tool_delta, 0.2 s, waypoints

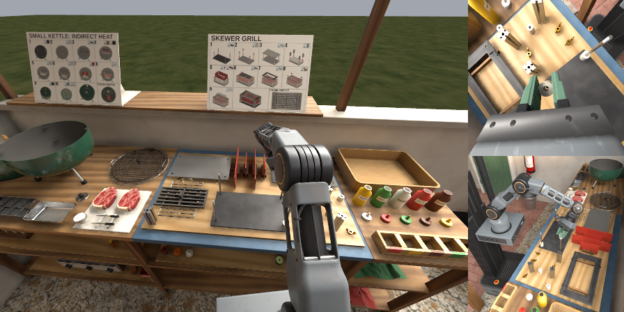R 216 531 534, 51 78 -35, -58 1 -82, 22. Base. Camera 718, 0 63 77, 100 0 0

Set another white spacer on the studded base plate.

R471501536500499500478 B501500500
